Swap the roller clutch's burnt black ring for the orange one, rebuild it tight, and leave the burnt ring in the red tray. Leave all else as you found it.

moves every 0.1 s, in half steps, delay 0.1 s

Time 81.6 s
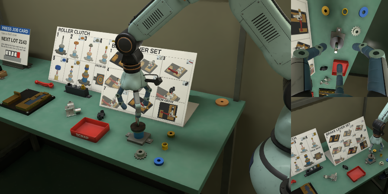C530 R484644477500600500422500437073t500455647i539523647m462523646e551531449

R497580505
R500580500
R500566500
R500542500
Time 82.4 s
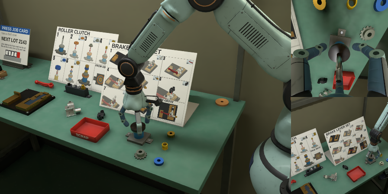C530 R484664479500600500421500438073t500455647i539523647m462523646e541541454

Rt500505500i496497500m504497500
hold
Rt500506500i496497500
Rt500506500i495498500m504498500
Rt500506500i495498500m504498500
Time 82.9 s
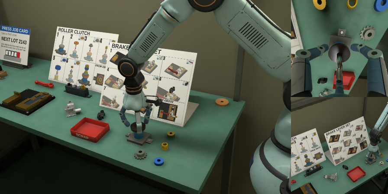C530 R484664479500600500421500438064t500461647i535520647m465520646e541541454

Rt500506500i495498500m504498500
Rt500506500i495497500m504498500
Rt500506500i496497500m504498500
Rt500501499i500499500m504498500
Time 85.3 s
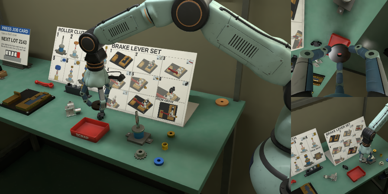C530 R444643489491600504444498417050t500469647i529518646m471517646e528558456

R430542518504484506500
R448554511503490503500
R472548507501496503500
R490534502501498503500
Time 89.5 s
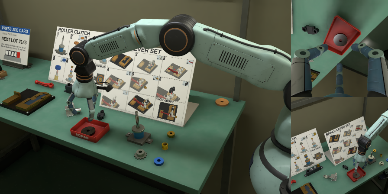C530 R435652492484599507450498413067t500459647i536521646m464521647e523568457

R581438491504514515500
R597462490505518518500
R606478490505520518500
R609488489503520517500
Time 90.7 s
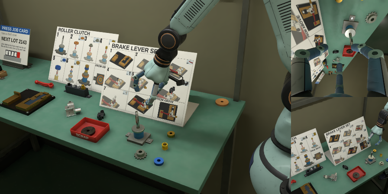C530 R498636485464591520420481443066t500459647i536521646m464521647e574517443

R603516486481526484500
R603518488479528479500
R602520490480528477500
R602524494481528476500
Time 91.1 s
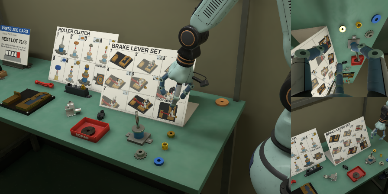C530 R521639482476596513409483462066t500459647i536521646m464521647e583514440

R600526503482530476500
R598530517486532478500
R593534532489534482500
R578538554491532487500
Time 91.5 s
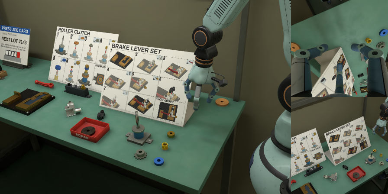C530 R544644482493600503401494486066t500459647i536521646m464521647e586514442

R566542571495530491500
R557544582498530495500
R550542583499528497500
R543540579501526498500
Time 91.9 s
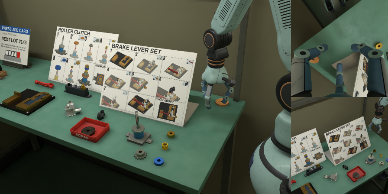C530 R559653496499600499400499510066t500459647i536521646m464521647e583518454

R536538574503522497500
R530536569503518499500
R524532566501516498500
R523530564501516498500
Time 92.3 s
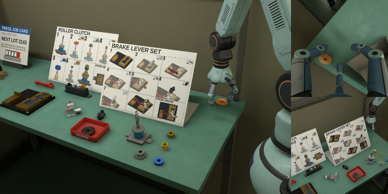C530 R568661512499600500404500527066t500459647i536521646m464521647e582524469

R520530562501514498500
R517532563502514501500
R515530558502514501500
R513524548501512498500
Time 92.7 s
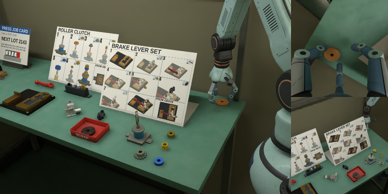C530 R573669527500600499408500539066t500459647i536521646m464521647e583534483

R510516536501508498500
R505508518
hold
R500500500502500501500
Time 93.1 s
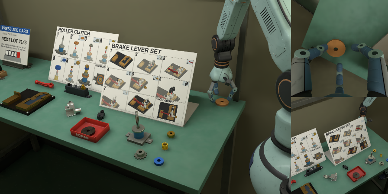C530 R575672533500600499410501543066t500459647i536521646m464521647e583537487

hold
hold
Rt500497500i502501500m498501500
R505504498
R509506495m498501500
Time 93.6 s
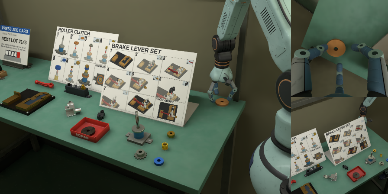C530 R575672533500600500410500543067t500459647i536521646m464521647e583536486

R509506495
R508506497
R505508498
R503510499
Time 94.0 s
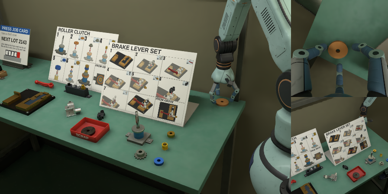C530 R576673533500600500410500543071t500456647i537522646m463522646e584537487

R500510500
R500508500
R500508500
R500508500
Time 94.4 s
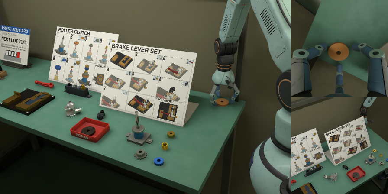C530 R577675532500600500410500543071t500456647i537522646m463522646e584538488

R500506500
R500504500
R500504500
R500506500
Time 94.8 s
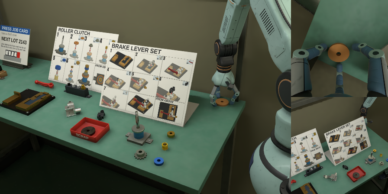C530 R577677532500600500410500543071t500456647i537522646m463522646e583539489

R500506500
R500500500
hold
hold
hold
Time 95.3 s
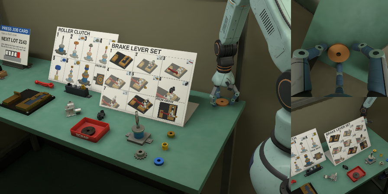C530 R577677532500600500410500543071t500456647i538522646m462522646e583539489

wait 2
Rt500505500i496498500m504498500
hold
Rt500505500m504498500
Rt500505500i496498500m504498500
Rt500505500i496498500m504498500
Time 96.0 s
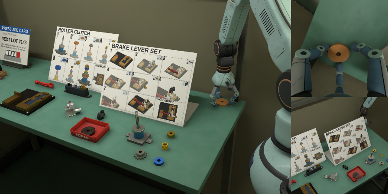C530 R577677532500600500410500543064t500461647i535520646m465520646e583539489

Rt500505500i496498500m504497500
Rt500505500i496498500m504497500
Rt500505500i496498500m504497500
Rt500500499i496498500m499500500
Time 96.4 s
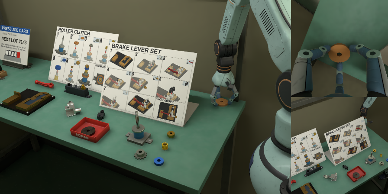C530 R577677532500600500410500543054t500467647i530518646m469518647e583539489

Rt500502500i499499500m502499500
Rt500506498i495497498m506496498
Rt500510497i491494497m511494496
R500498500
R498478499m510494497
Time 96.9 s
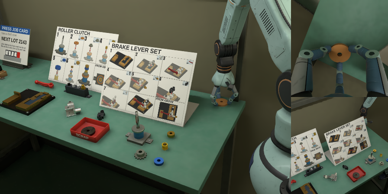C530 R577677532500600500410500543051t500468646i529517646m471518646e583539489

R497458497t500508498
R493450481500496500500
R486450465500492500500
R477454441498486499500
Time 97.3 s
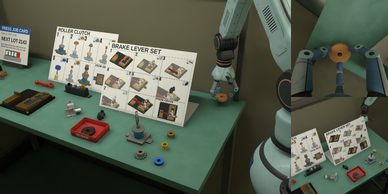C530 R576668530500600500409500541051t500468646i529517646m471518646e584534484

R471454420498482499500
R466454411500478500500
R463456410500476500500
R457458412497474501500
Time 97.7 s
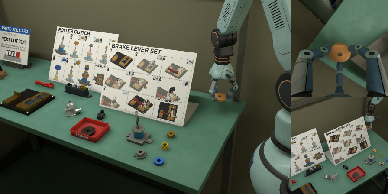C530 R568657510500600501403500526051t500468646i529517646m471518646e583521464

R452456414497472501500m508493498
R449456415498472499500
R447458416498472499500
R438462420497470501500
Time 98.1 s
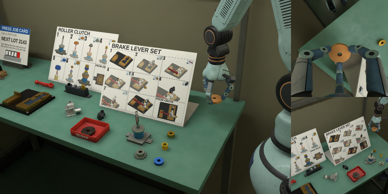C530 R557647492501600501400501505051t500468646i529517646m470517646e585515447

R426466431497468501500
R412476448497468501500
R401486465497470501500
R392496481497470501500
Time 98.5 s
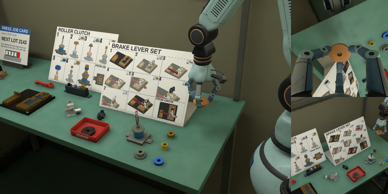C530 R541642480501600501401501484051t500468646i529517646m470517646e585514442

R390500491497472501500
R388504494499474502500
R390506500499474502500
R390506500499474502500
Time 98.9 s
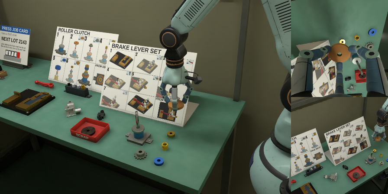C530 R515642478501600500408501461051t500468646i529517646m470517646e569520447

R390506500499474502500
R394506501499474502500
R398506501499476502500
R420506500501480503500
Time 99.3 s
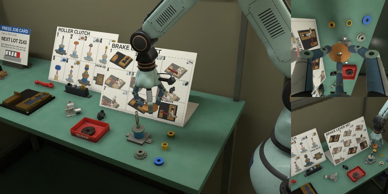C530 R494643478501600500416501446051t500468646i529517646m470517646e558526449

R447504500501486503500
R473500501
R490500502
R497500501499500502500
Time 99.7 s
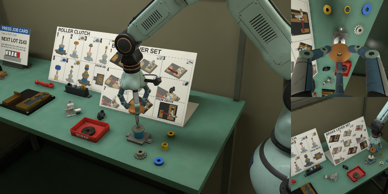C530 R484644479501600500421501439051t500468646i529517646m470517646e550532451

R500500500
hold
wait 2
R500502500
R502506501
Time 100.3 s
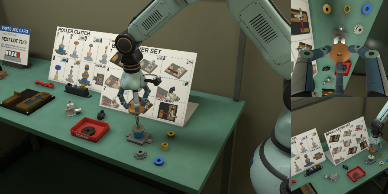C530 R484644479500600500421500439051t500468646i529517646m470517646e550532451

R502508501
R500510500
R500510500
R500510500
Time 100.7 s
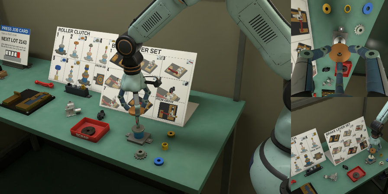C530 R484646479500600500421500439051t500468646i529517646m470517646e549532451

R500510500
R500508500
R500508500
R500510500
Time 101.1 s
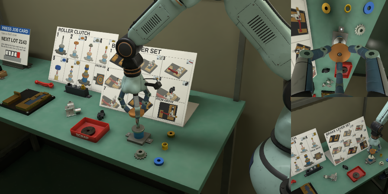C530 R484648479500600500421500439051t500468646i529517646m470517646e548533451

R500510500
R502510501
R502508501
R500508500
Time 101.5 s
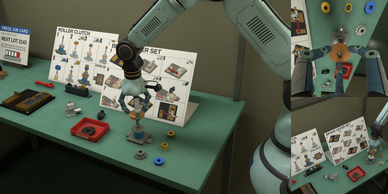C530 R484650479500600500421500439051t500468646i529517646m470517646e547534452

Ri492493497m509493497
hold
hold
R500512500
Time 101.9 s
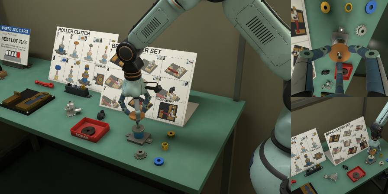C530 R484651479500600500421500439051t500468647i529517646m470517646e547535452

R500524500
R500536500
R500540500
R500540500
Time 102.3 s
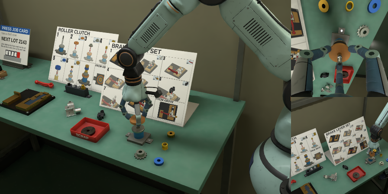C530 R484657479500600500421500439051t500468647i529517646m470517646e545537453

R500536500
R500524500
R500514500
R500506500
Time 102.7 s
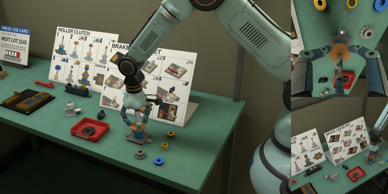C530 R484664479500600500421500439051t500468647i529517646m470517646e542540454

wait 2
Rt500504499i496497499m505497499
Rt500501500i499500500m501500500
Rt500498500i502501500m498501500
Rt500496500i504502500m496502500
Rt500493500i505503500m495503500
R500500500i505502500
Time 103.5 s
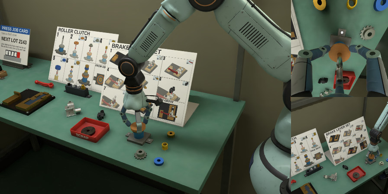C530 R484664479500600500421500439059t500463647i532519646m467519646e541541454

Ri502501500m499501500
Rt500499500
hold
R500498500
R500486500
R500468500
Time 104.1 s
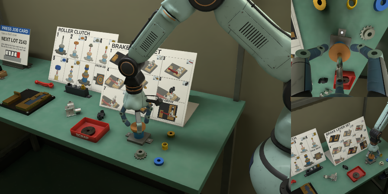C530 R484664479500600500421500439064t500460647i534520646m465520646e541541454

R500446500
R500424500
R500420496500498500500
R501430489
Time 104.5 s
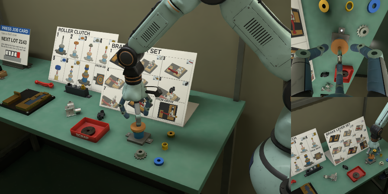C530 R484652479500600500421500439064t500460647i534520646m466520646e546535452

R501454470500492500500
R503480442500484500500
R505506423501480498500
R506526417499480497500
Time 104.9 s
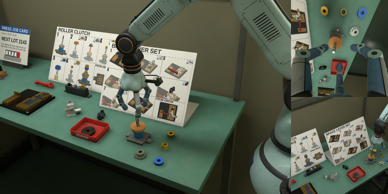C530 R484642472499600500425500434064t500460647i534520646m466520646e552529447

R503548427498482499500
R502570448499486502500
R502584468499492502500
R500588485
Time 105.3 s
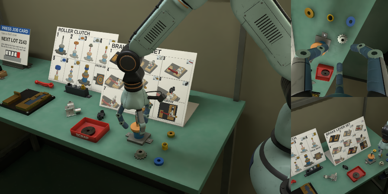C530 R485654455500600500435500424064t500460647i534520646m466520646e545533442

R500576496
R500554500500500500500
R502532501
hold
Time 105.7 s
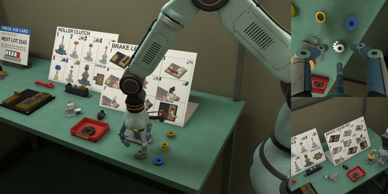C530 R485669454500600500435500424064t500460647i534520646m466520646e539539444

R500502500
hold
hold
R500512500t500512500i490494500m510494500
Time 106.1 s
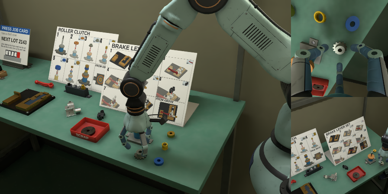C530 R485670454500600500435500424064t500460647i534520646m466520646e539539444

R500524500
R500526500t500502500i498499500m502499500
R500520500t500503499i497498499m504498499
R500512500i499499500m502499500
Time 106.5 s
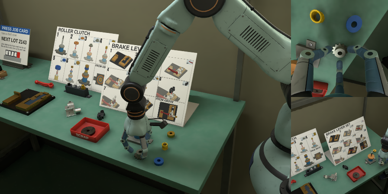C530 R485674454500600500435500424048t500468647i528516646m472516647e537541444

Rt500506499i496498499m504497499
Ri497499500
hold
Rt500500501i500500501
Rt500503501i498498501m502499501
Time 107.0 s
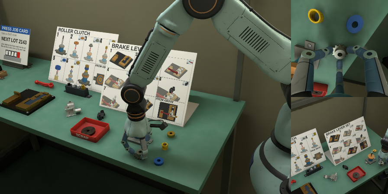C530 R485675454500600500435500424039t500473646i524514646m476514646e536542444

Rt500504501i497498501
Rt500505500i496498500m503499501
Rt500506500i495497500m504498500
Rt500506500i495497500m504498500
